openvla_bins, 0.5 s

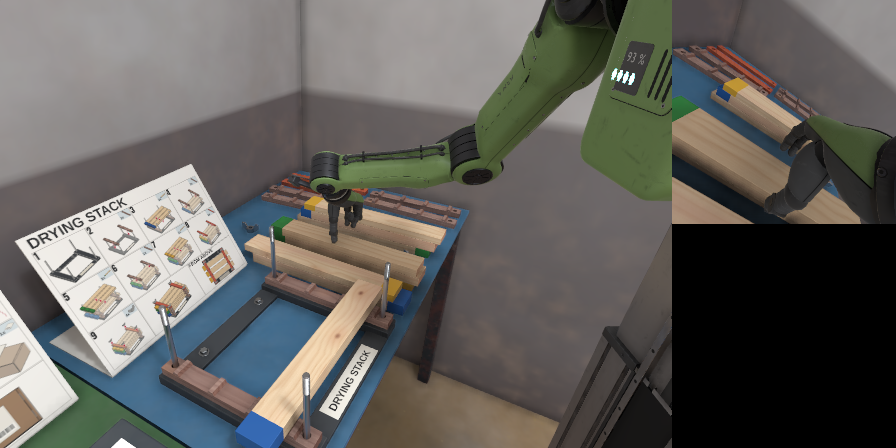R 17 13 1002, -1 86 51, 49 -44 75, 67, tips 15 6 125, 24 88 126, 6 88 126, -10 40 66. Base. Camera 609, 3 -87 -50

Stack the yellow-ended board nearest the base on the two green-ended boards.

105 137 102 117 130 137 178 128 128 128 128 128 128 128 128 128 128 128 128 128 128 128
